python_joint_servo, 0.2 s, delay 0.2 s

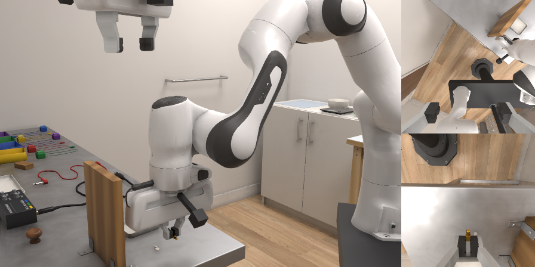R joints 27 31 15 111 -12 40 -96, 524 55 55, 0 0 -100, 57 82 0, 5. L joints 3 -24 5 117 2 87 7, 481 293 449, 0 0 -100, 0 -100 0, 80. Camera 243 760 452, 29 -93 -23, -96 -29 0
right.servo_j([0.474, 0.533, 0.265, 1.937, -0.205, 0.696, -1.670])
right.gripper.move(0.005)
left.servo_j([0.054, -0.410, 0.082, 2.036, 0.033, 1.515, 0.128])
left.gripper.move(0.080)

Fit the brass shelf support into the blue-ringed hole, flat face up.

right.servo_j([0.547, 0.457, 0.133, 1.894, -0.084, 0.798, -1.220])
